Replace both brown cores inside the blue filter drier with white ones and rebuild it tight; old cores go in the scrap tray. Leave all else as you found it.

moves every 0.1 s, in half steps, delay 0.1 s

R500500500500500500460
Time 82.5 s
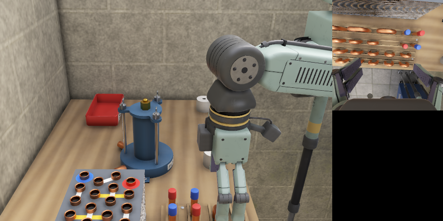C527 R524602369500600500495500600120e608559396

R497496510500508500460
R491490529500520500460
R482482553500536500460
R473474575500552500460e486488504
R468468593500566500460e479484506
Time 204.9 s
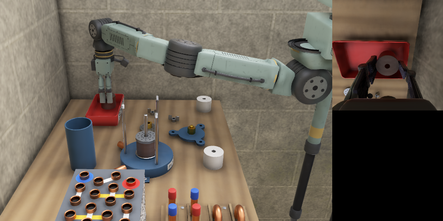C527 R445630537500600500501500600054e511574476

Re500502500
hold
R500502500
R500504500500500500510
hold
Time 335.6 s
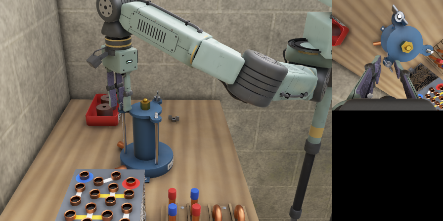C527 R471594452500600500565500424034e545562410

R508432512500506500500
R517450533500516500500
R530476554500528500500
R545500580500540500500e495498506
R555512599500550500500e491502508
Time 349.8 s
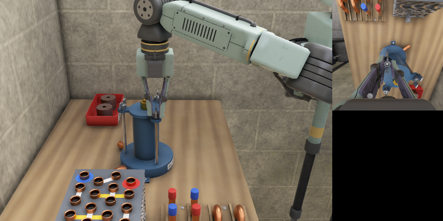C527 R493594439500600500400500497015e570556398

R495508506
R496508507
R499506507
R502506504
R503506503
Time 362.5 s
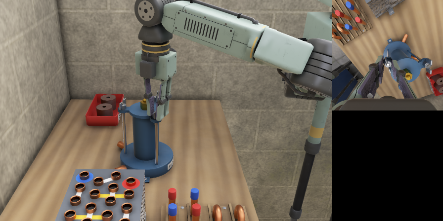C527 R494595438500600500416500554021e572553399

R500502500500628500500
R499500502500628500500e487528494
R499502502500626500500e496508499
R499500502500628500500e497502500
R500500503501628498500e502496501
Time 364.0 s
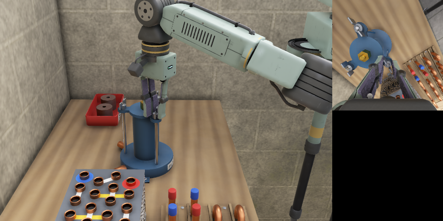C527 R493595439500600500575500434021e569560397

hold
hold
hold
R501500498498450499524e510474506
R501500498498400499500
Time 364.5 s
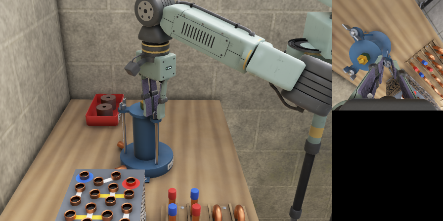C527 R493595439500600500572500431021e569561397

R500498500500374500500e521450512
R500500500500376500500
R500500500500372500500e510478506
R500500500500374500500e500502500
R500500500500374500500e500502500
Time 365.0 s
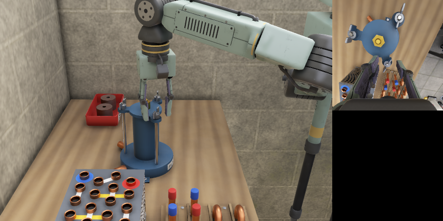C527 R494595438500600500595500533045e573552399

R500500500500374500500e498504499
R500500500500374500500
R500500500500374500500e500500500
R500500500500374500500e502496501
R500500500500376500475e498504499
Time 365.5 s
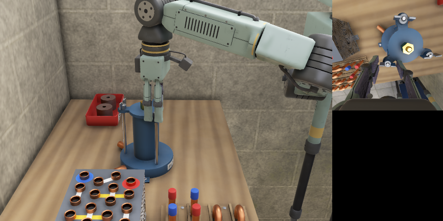C527 R494595438500600500512500599045e573551399

R500500500498374499500e497500500
R500500500500374500500e500500500
R500500500499372502500e498502499
R500500500499390502500
R500500500500472500500
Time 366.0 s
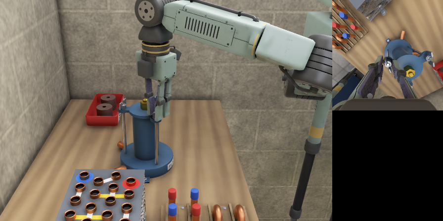C527 R494595438500600500417500555020e573552399

R500500500501564498500
R500502500501614498500e485536490
R500502500500626500500
R500500500500626500500e485534493
R499500502500630500500e493516496
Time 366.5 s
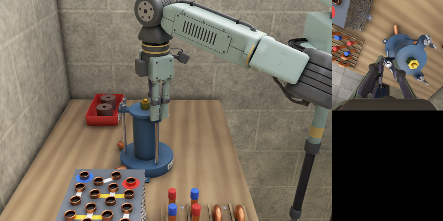C527 R494595438500600500467500594021e570558397

R499500502500626500500e496506499
R500500503500626500500e497502500
R500500503501628498500e504494501
R502500501501630498500e500500500
R502500501500626500500e503496500
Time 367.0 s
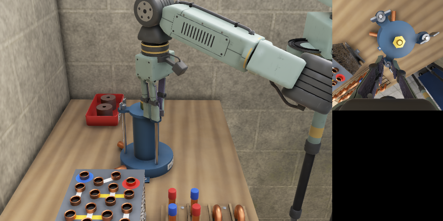C527 R493595438500600500571500571021e569560397

R502500501500626500500e498504499
R503500500500628500500e502496501
R503500500501628498500e498506499
R503500500500626500500e502496501
R501500498500610500525e500500500
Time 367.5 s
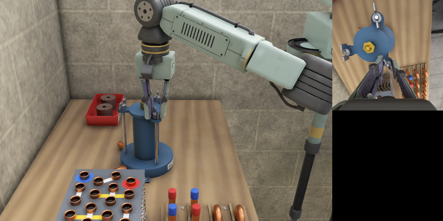C527 R493595439500600500595500467021e569560397

R501500498498526499500
R501500498500436500500e510474506
R500500500500386500500e519456511
R502500501500374500500
R500500500500374500500e509476508
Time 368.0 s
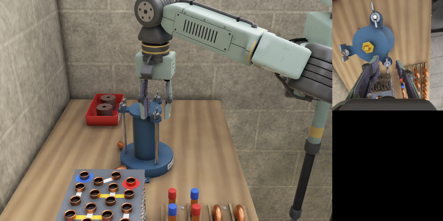C527 R494595438500600500599500487046e571556398

R500500500500372500500
R500500500500374500500e500500500
R500500500500372500500e498502499
R500502500500376500500e500506497
R500500500500372500500e498504499
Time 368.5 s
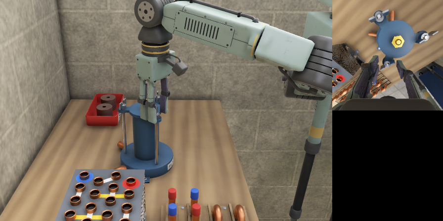C527 R493595438500600500554500584046e573552399

R500500500500372500500e500500500
R500500500500374500473e505488504
R500500500500376500500e499498502
R500500500500372500500e499498502
R498500499500372500500e497506497
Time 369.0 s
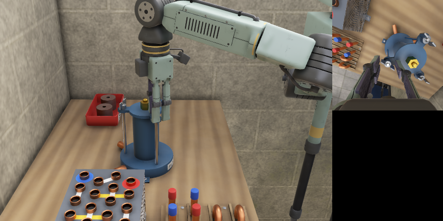C527 R494595438500600500448500586036e573551399

R501500498498382499500
R500500500500420500500
R500500500
hold
hold
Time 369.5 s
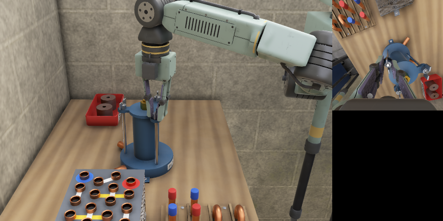C527 R493595438500600500406500534019e573550400

R500500500500542500500
R500500500500584500500
R500500500500606500500e483540489
R500500500500606500500
R500500500500606500500e482534493
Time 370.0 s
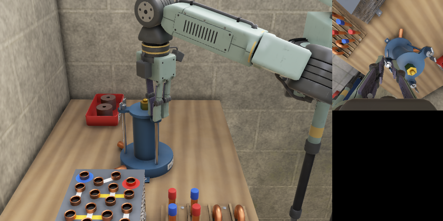C527 R494595438500600500438500579019e571556398

R499500502500608500500e493516496
R500500500500606500500e500502500
R502500501500606500500e497504500
R502500501500608500500e503498500
R502500501500610500500e498504499
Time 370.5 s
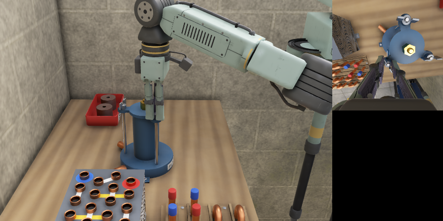C527 R493595438500600500527500596019e569560397

R502500501500608500500e502494501
R502500501500606500500e497502500
R502500501500606500500e502496501
R502500501501608498500e500500500
R500500500500610500500e497502500
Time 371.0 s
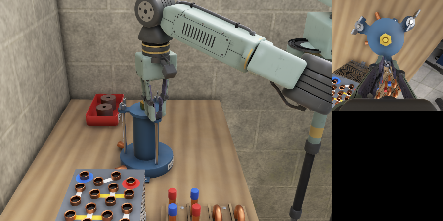C527 R493595438500600500594500533019e569560397

R502500501500602500500e502496501
R502500501500584500500
R503500500498566499500e496506499
R503500500500552500500e498502499
R504500501498548499497e507482504
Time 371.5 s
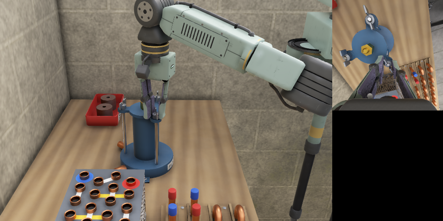C527 R493595438500600500592500460020e569561397

R506500500500550497500e506488502
R506500500500548497500
R504500498501538498500
R501500498500494500500e503498500
hold
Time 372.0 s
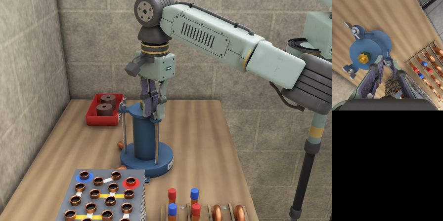C527 R493595439499600500573501431021e569560397

hold
hold
R501500498500500500496
R500500500500500500514
hold
hold
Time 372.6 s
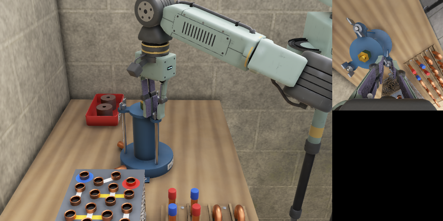C527 R493595439499600500578501438020e570559397

hold
hold
hold
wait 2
R500474500500498500500
R500450500500492500497
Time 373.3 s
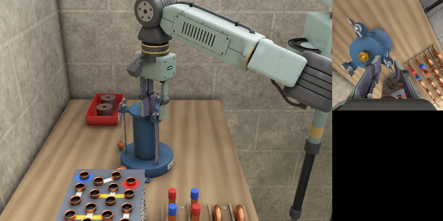C527 R493595439500600500578500438034e570559397

R499442507500470500500e497458519
R501454514498444499500e502450523
R500472521498416499500
R499490526500398500500e497478513
R501500527502388501500e490498505
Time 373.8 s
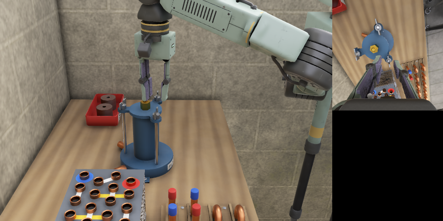C527 R493584442500600499598500480031e569550401

R501502527502386501500e490498505
R501502527500386500500e491494508
R499500528500386500500e492488509
R501502527500386500500e488498505
R501502527500384500500e489496507
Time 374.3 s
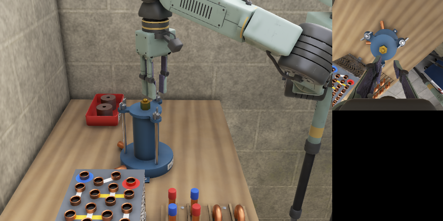C527 R493584449500600499570500571031e567548403

R501502527500384500500e489498507
R499500528500386500500e488498508
R499500528502386501500e491494508
R499502528502384501500e489498507
R501502527500386500500e485504505
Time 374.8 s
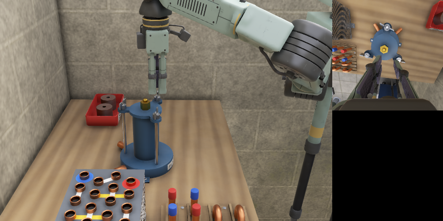C527 R493584456500600500477500597031e564547405

R501504527500384500500e486500507
R501504527500384500500e486502507
R501506527500388500500e485506505
R499506523500404500500e485510503
R499504517500426500500
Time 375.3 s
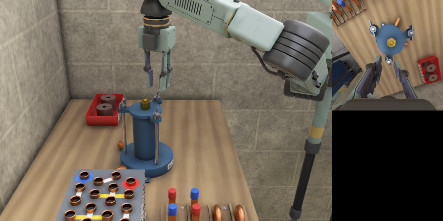C527 R493586463500600500406500535031e561547407

R501502508500456500500
hold
hold
R500500500
hold
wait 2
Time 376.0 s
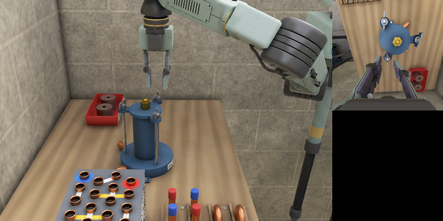C527 R493586464500600500400500509031e560546408

R500502500
hold
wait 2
R500518500
R500536500500498500488
R500546500
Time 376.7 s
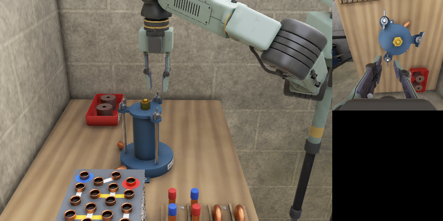C527 R494588464500600500400501509031e560547408

R500540500
R500524500
hold
hold
hold
hold
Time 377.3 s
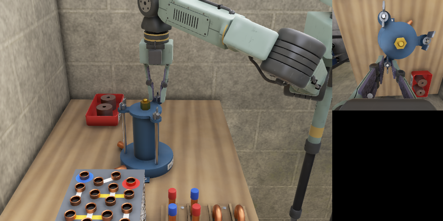C527 R493595464500600500400500508019e560551406

hold
R500500500500524500500
R499500502500546500500e494516495
R499500502502558501500
R500500500500558500500
R500500500500556500500
R500500500500552500500
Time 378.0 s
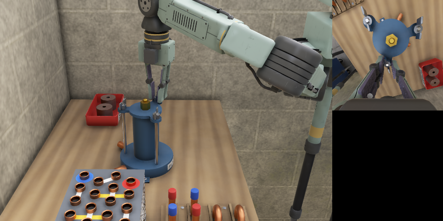C527 R493595464500600500410500543019e558555405

R499500502499548502500e495514496
R497500500499548502500
R496500502500550500497
R496500502500548500500
R496500502502538501500e498504499
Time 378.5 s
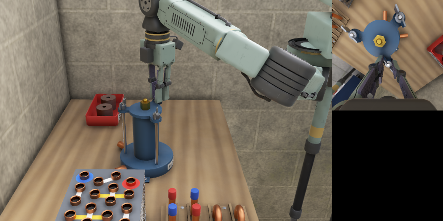C527 R494595464500600499437501577021e555560404

R497500503502526501500e506492500
R500500500500498500500e497504500
Re494508500
hold
hold
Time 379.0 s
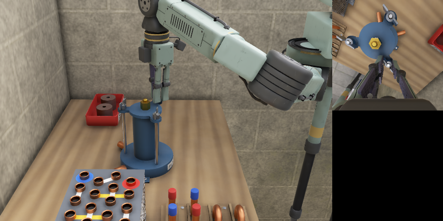C527 R494595464500600499447501585021e555561404

hold
R502500501500500500513
hold
R500500500
hold
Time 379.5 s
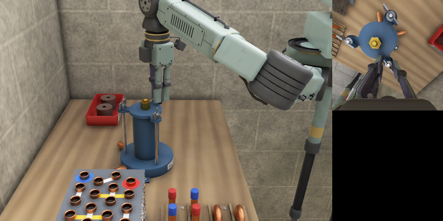C527 R494595464500600499447501585027e555561404

hold
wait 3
R500496500
hold
hold
hold
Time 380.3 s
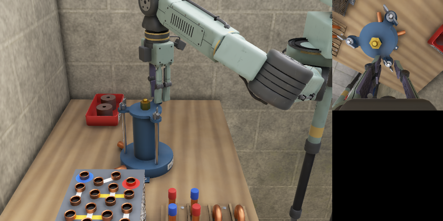C527 R494595464500600499447501585034e555561404

R500478500
R500456500500502500500
R510440501500514500500
R523442504500532500540e513470506
R543454505500560500540e527472496
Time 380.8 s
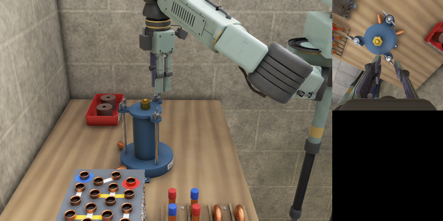C527 R495586464500600500453501588034e554558405

R557468507501582498540e535480490
R564478508501590498540e541484485
R562484508501588498540e533494486
R552488507500572500540e523498488
R536492504500552500537e522492493
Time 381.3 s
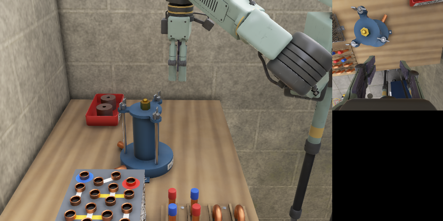C527 R510578466500600500522500598067e563553403

R519496503500528497500e517486499
hold
R500500500
hold
hold
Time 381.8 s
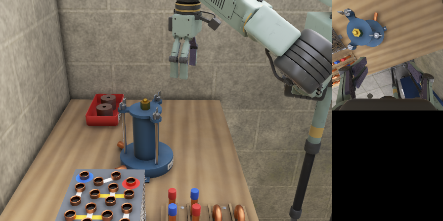C527 R513578466501600500539500592100e566551402

hold
R500502500
hold
R500502500
hold
hold
